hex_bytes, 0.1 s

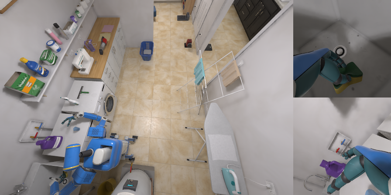R -1156 1289 171, -34 -15 -93, -93 21 31, 96, tips 15 -12 123, 21 106 124, 4 106 125. L -1302 1698 -506, -14 85 50, 21 -47 86, 30, tips 16 -19 126, 22 -63 126, 4 -65 127. Base. Camera 2363, -5 92 38, 100 5 0

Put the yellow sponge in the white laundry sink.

80080080080080080000080080080080080080080080080082C7E78CF8657F47B0D83800800800800800800800800800800800800
